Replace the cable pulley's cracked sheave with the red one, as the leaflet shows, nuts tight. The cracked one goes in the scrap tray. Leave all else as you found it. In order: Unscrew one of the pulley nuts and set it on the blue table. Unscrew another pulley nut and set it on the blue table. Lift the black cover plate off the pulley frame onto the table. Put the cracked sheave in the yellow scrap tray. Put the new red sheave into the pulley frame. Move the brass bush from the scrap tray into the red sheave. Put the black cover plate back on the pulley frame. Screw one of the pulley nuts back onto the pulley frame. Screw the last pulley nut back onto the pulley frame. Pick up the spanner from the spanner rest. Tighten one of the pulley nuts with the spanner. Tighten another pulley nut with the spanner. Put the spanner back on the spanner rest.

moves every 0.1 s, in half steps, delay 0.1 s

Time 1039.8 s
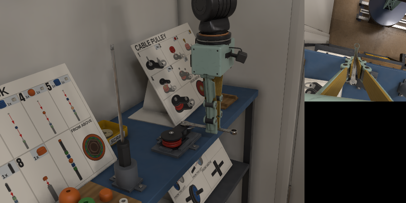C521 R535603466500600499446499416012e563413420

R474500470495546503500
R474500472495546503500
R472500474495546503500
R469500475497546504500
R467500477497546504500
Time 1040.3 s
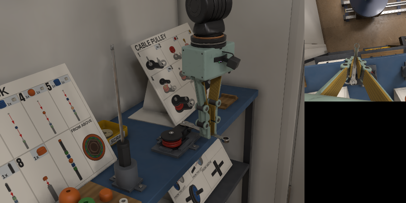C521 R530603460499600499420499440012e559413416

R465500479497546506500
R462500482497548506500
R462500484497548506500
R459500488499548504500
R459500490499546504500
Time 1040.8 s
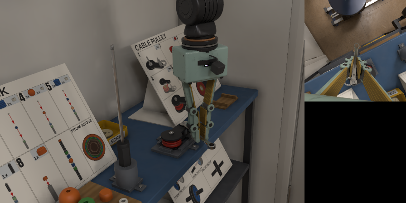C521 R524603457499600500405499468012e555413414

R463500492499540506500
R470500496499532506500
R476500496
hold
hold
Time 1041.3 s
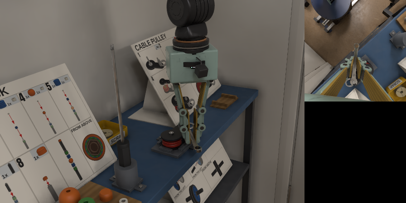C521 R519603455499600500400499492013e552413412

R486500500499510504500
hold
hold
R484500500499514504500
R480500499499518504500
